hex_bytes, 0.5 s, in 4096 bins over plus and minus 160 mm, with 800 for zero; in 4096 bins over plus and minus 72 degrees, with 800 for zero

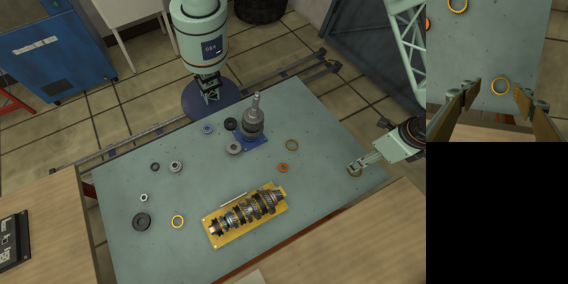R 515 784 276, -3 100 4, 89 1 46, 77. Camera 1618, -7 90 44, 100 7 0

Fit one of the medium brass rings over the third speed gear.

77A8768BB8047E9801907
